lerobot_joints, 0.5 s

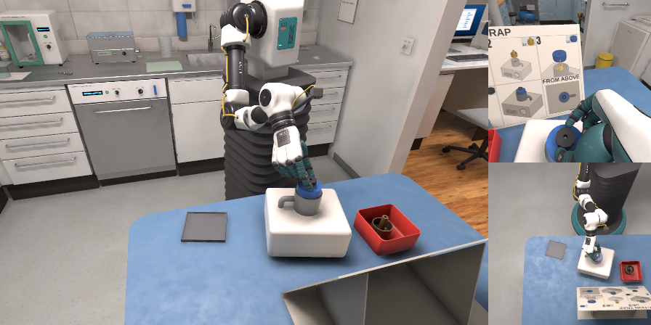R joints 22 17 104 4 -79 63, 576 -333 191, 42 34 -84, 63 -78 1, 19, tips 15 22 124, 16 69 125, 6 44 63, -9 41 57, -22 41 52. Torso joints 452. Base. Camera 969 -798 623, -69 47 -55, 55 83 2
{"j1.pos": 22.1, "j2.pos": 16.6, "j3.pos": 104.0, "j4.pos": 3.7, "j5.pos": -79.4, "j6.pos": 63.3, "grip.pos": 20, "thumb_x.pos": 14.9, "thumb_y.pos": 22.3, "thumb_z.pos": 124.1, "index_x.pos": 16.4, "index_y.pos": 68.6, "index_z.pos": 124.9, "middle_x.pos": 6.4, "middle_y.pos": 44.2, "middle_z.pos": 63.5, "ring_x.pos": -9.2, "ring_y.pos": 41.5, "ring_z.pos": 56.5, "little_x.pos": -22.2, "little_y.pos": 41.0, "little_z.pos": 51.6, "t1.pos": 452.0, "forward.pos": 0.0, "left.pos": 0.0, "turn_left.pos": 0.0}

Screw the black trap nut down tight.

{"j1.pos": 21.9, "j2.pos": 17.7, "j3.pos": 104.4, "j4.pos": 6.6, "j5.pos": -79.1, "j6.pos": 61.7, "grip.pos": 16, "thumb_x.pos": 14.9, "thumb_y.pos": 26.4, "thumb_z.pos": 123.9, "index_x.pos": 15.4, "index_y.pos": 66.8, "index_z.pos": 124.9, "middle_x.pos": 6.4, "middle_y.pos": 43.2, "middle_z.pos": 74.5, "ring_x.pos": -10.2, "ring_y.pos": 40.5, "ring_z.pos": 66.5, "little_x.pos": -21.2, "little_y.pos": 39.0, "little_z.pos": 59.6, "t1.pos": 452.0, "forward.pos": -0.1, "left.pos": -0.1, "turn_left.pos": 0.0}
